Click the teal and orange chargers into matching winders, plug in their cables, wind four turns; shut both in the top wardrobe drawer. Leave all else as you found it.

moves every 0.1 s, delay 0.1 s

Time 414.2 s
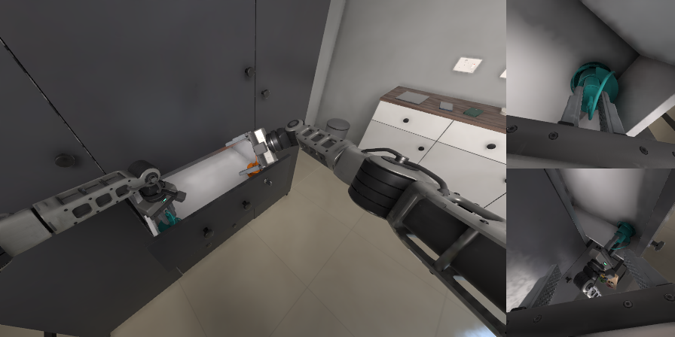C542 R486597362411546498540576449094e556556296 L430641333500600500464500407024e395572271 E506542

L499499501500474500500
L499499501500474500500
L498500501500473501500
L498500501500473501500
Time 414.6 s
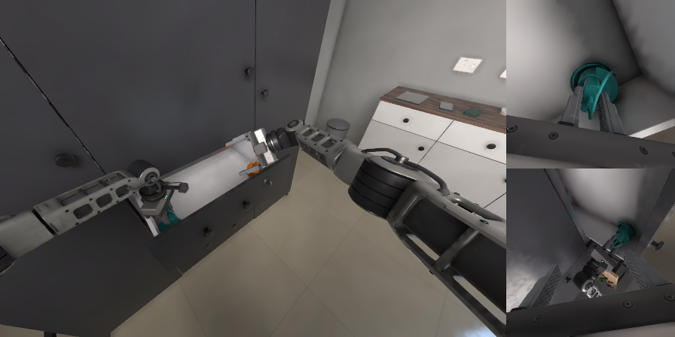C542 R486597362411546498540576449094e556556296 L430641333500600500503500400024e396573271 E506542

L499499500500473500500
L498499500500473500500
L498499500500473500500
L498500500500473500500
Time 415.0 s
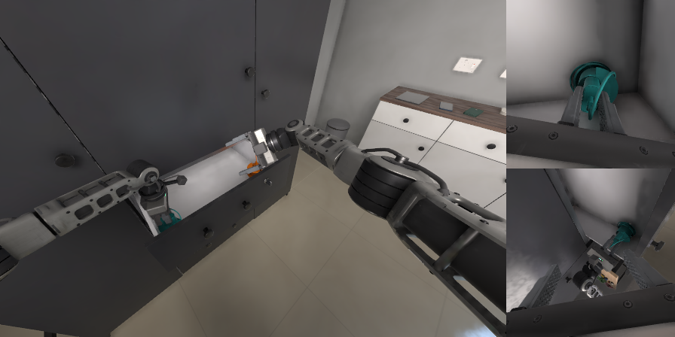C542 R486597362411546498540576449094e556556296 L429641334500600500542500409024e397574270 E506542

L499500499500473500500e503507496
L499499499500473500500
L499499499500473500500
L498499500500475500500
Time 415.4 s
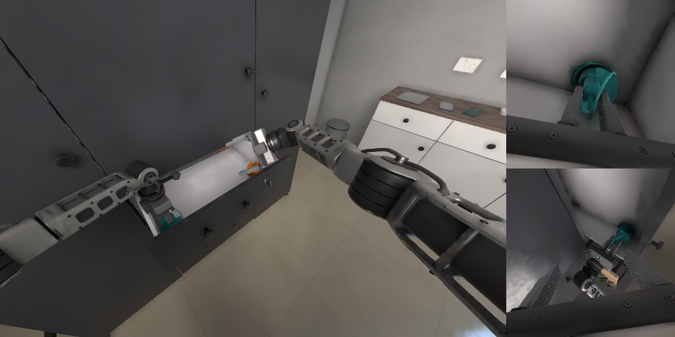C542 R486597362411546498540576449094e556556296 L428641334500600500575500434024e397577269 E506542

L499500499499478500500
L499500499499483500500
L499500499500489500500
hold
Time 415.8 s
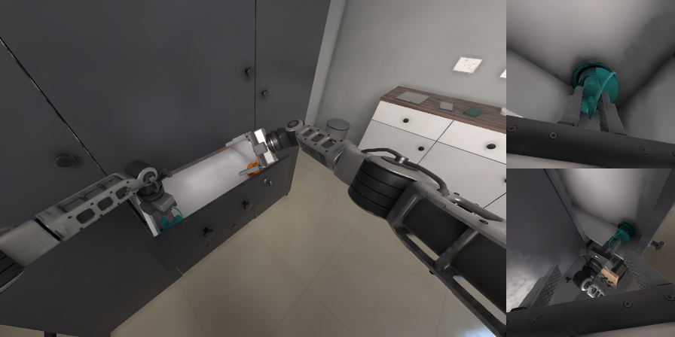C542 R486597362411546498540576449094e556556296 L428641333500600500591500459024e398578268 E506542

L500499500500499501500
hold
hold
L500499499500497500500
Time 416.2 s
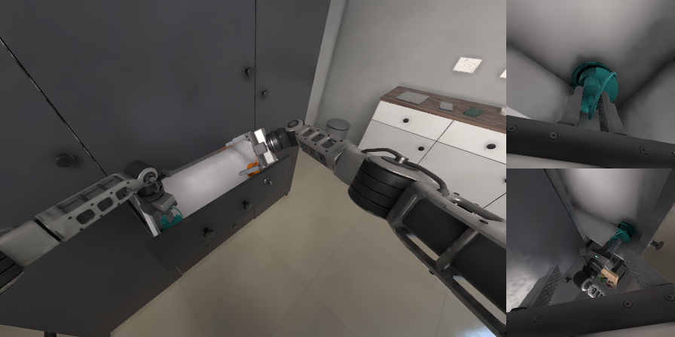C542 R486597362411546498540576449094e556556296 L428641333500600500592500461024e398578268 E506542

L499499499500492501500
L499500498500488501500
L499500497500485501500
L499500497500484501500
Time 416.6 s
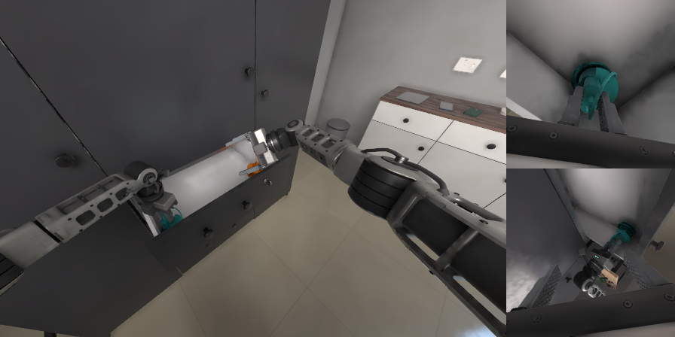C542 R486597362411546498540576449094e556556296 L428641333499600501596501474024e398578267 E506542

L499500498499483501500
L499500499499483500500
L500499499500483500500
L500499499500484500500
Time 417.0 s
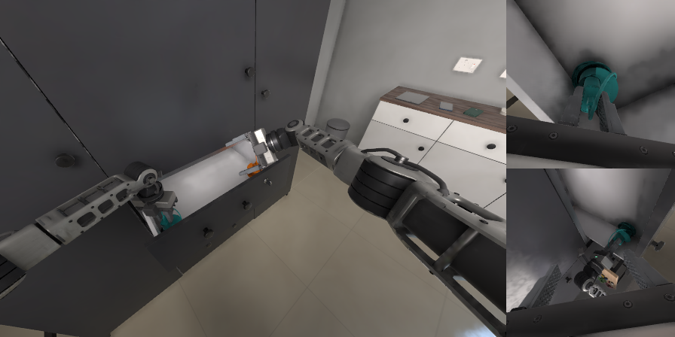C542 R486597362411546498540576449094e556556296 L427641332498600500600502499024e398580267 E506542

L500499499500484500500
L499500499500483500500
L500500499500483500500
L500499499500484500500
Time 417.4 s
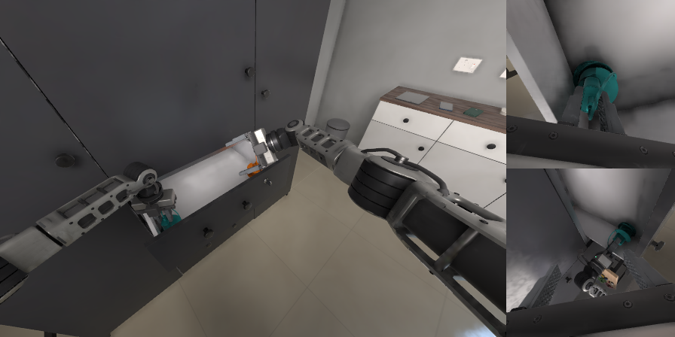C542 R486597362411546498540576449094e556556296 L427641332498600500597502524024e399581266 E506542

L500499499500485500500
L500499499500488500500
L500499500500491500500
hold
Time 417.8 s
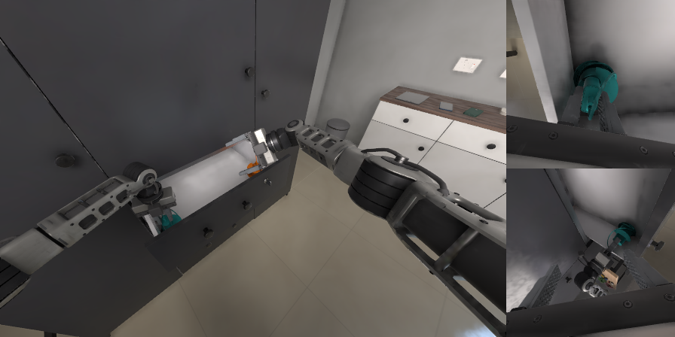C542 R486597362411546498540576449094e556556296 L427641331498600499590502543024e400582265 E506542

L500500500
hold
L500500500500500500500
hold
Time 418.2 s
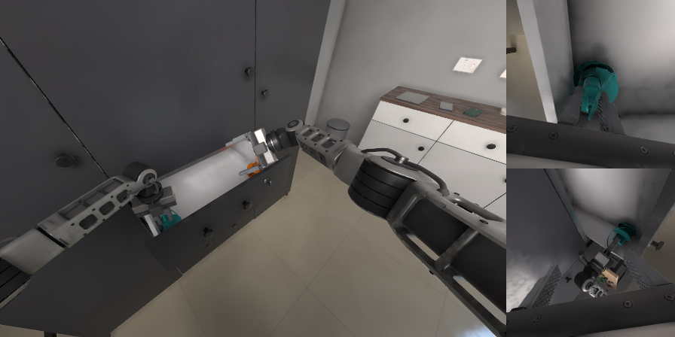C542 R486597362411546498540576449094e556556296 L427641331498600499589502546024e400582265 E506542

hold
L501501500
L501502500500501500500
L502502500500503500500
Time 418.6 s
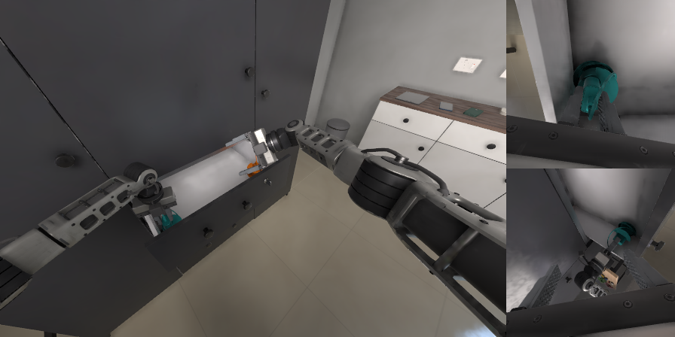C542 R486597362411546498540576449094e556556296 L427642332498600499589502546024e400582266 E506542

L503501501501504500500
L504500502501505500500
L504500502500506500500
L504500502500506500500
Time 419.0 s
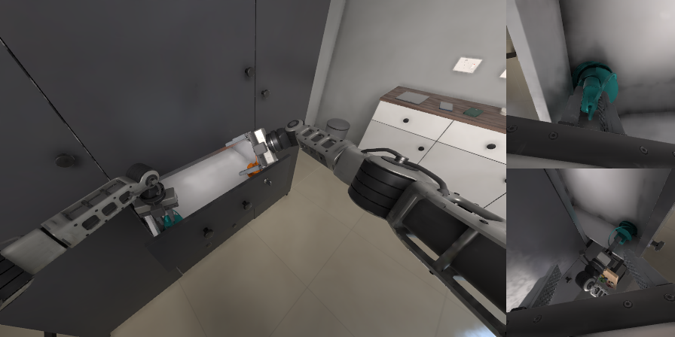C542 R486597362411546498540576449094e556556296 L428642332498600500591502541024e400582266 E506542

L504500501500506500500
L504500501500505500500
L504501502500505500500
L504501502500505500500
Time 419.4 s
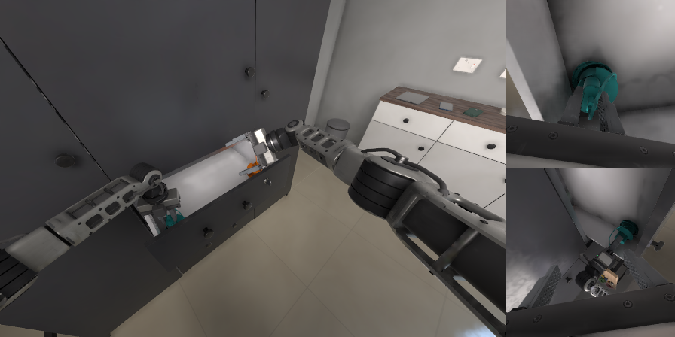C542 R486597362411546498540576449094e556556296 L430642333498600500595502532024e401582267 E506542

L504502501500505500500
L504502501500505500500
L504503501500504499500
L502503501500503499500
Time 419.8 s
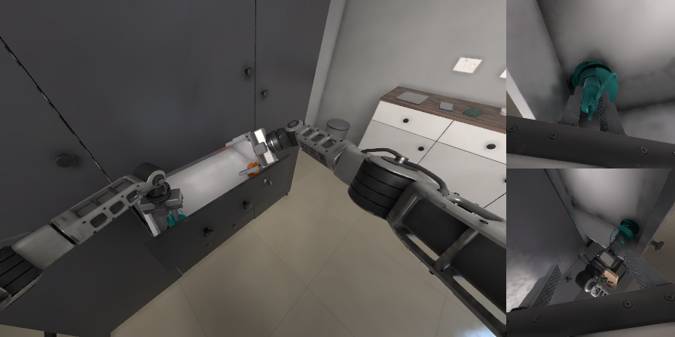C542 R486597362411546498540576450094e556556296 L432643333497600500597503525024e402582268 E506542

hold
hold
L502503500
L503503499
L505503499500500498500
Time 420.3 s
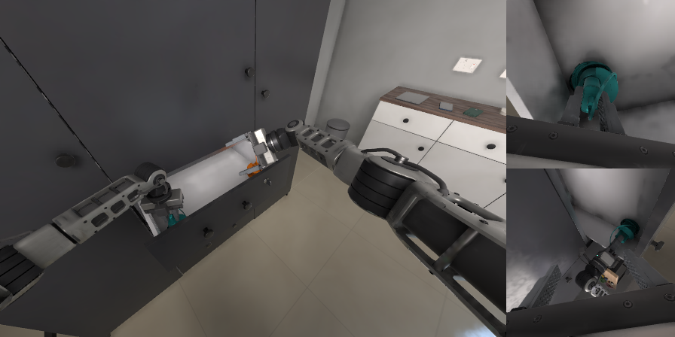C542 R486597362411546498540576450094e556556296 L432643334496600500597503523024e402582269 E506542

L505503498
L505503498
L504503498
L503503498
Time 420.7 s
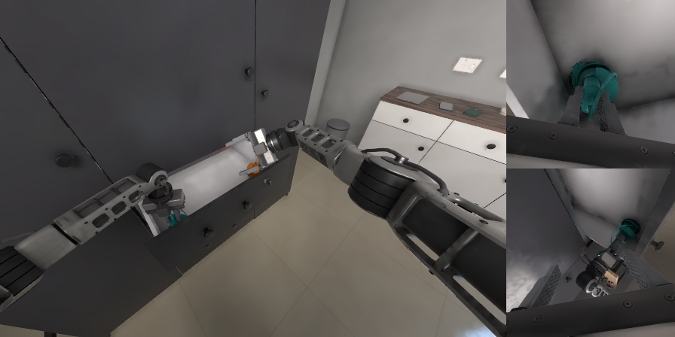C542 R486597362411546498540576449094e556556296 L433643333497600501597502523024e403583269 E506542

L503500499
hold
hold
L500500500
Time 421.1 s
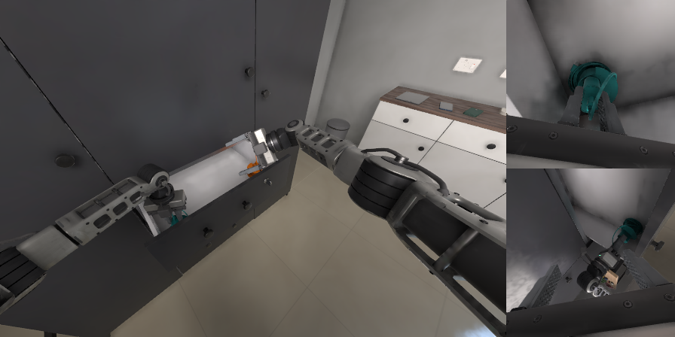C542 R486597362411546498540576449094e556556296 L435643333498600500597502523024e403583268 E506542

hold
hold
hold
L500501500500500500540
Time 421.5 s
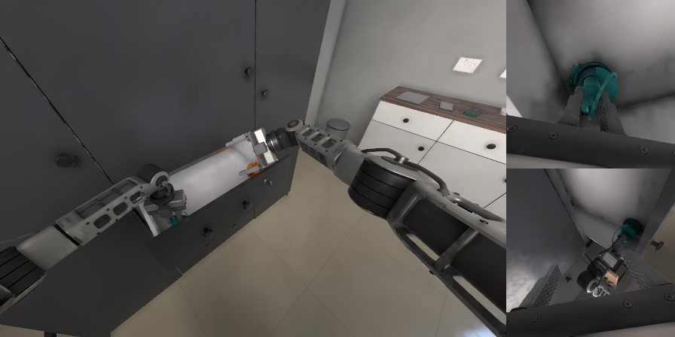C542 R486597362411546498540576449094e556556296 L435643333498600500597502523024e403583268 E506542

L500501500500500500540
L500500500500500500525
L500500500
L501500501
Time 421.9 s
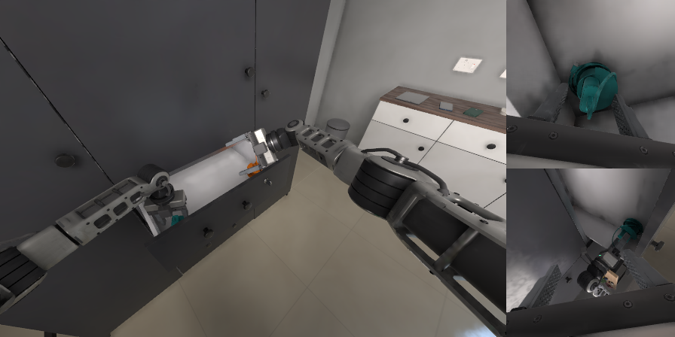C542 R486597362411546498540576449094e556556296 L435644333498600500597502523066e403583268 E506542

L504499505500499501500
L507498510499499503500
L504498515497500508500
L499499518496500514500
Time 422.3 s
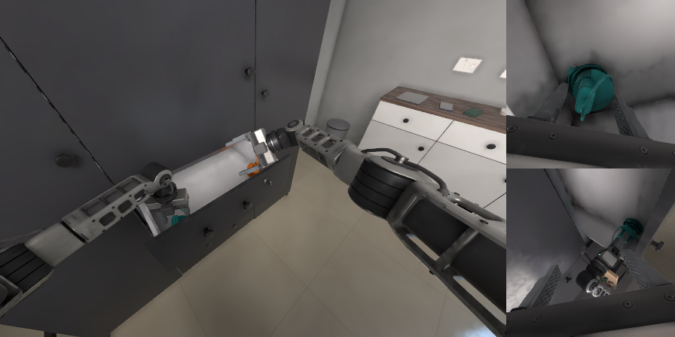C542 R486597362411546498541576449094e556556296 L436643334497600500597503524066e406584271 E506542

L498501516496500517500
L498503511497500516500
L497503506498500512500
L496503503498500508476e508495510
